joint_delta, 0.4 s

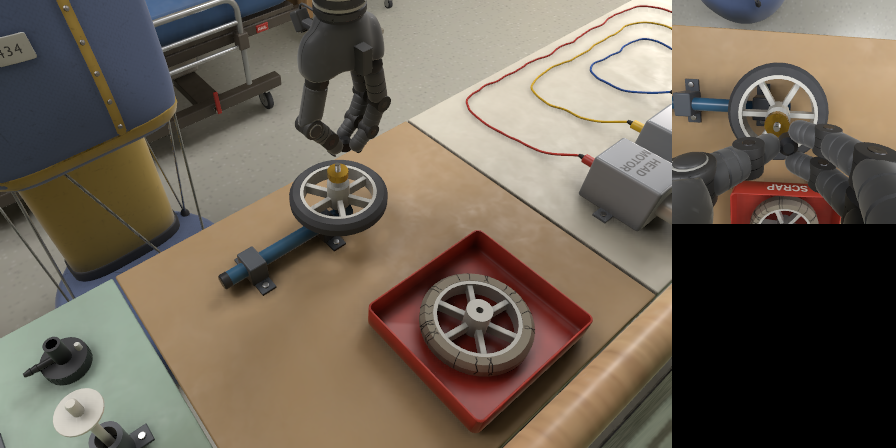R joints 129 -1 -107 101 -64 35 107, 610 232 936, 0 1 -100, 4 100 1, 5, tips 0 -15 176, 15 14 178, -15 12 178. Torso joints 456. Camera 1031 -122 1384, -52 41 -75, 64 76 -2

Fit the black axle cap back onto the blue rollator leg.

R490508497515500489503495t500505498i500495498m500497499
